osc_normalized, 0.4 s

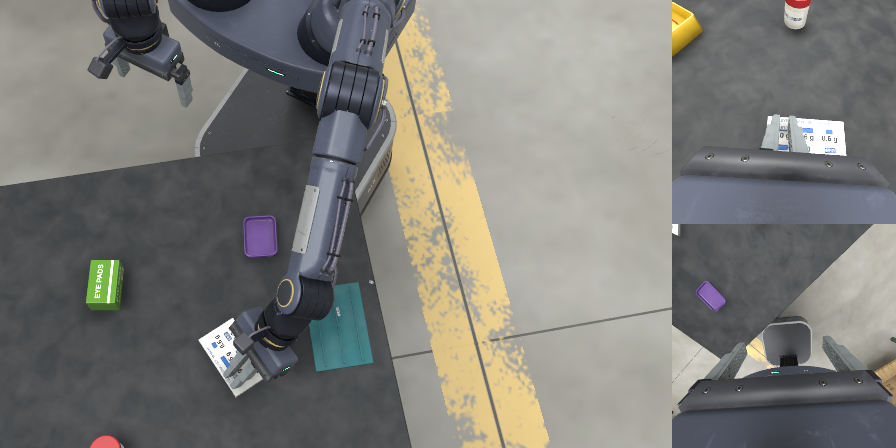R 445 -3 250, 0 0 -100, 0 -100 0, 110. L 762 316 26, 57 -29 -77, -45 -89 0, 11. Camera 995 586 1383, -38 -17 -91, -47 88 3

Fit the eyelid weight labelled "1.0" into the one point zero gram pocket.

[0.000, 0.000, 0.000, 0.000, 0.000, 0.000, -1.00, 0.000, 0.009, -0.004, 0.000, 0.000, 0.000, 0.83]
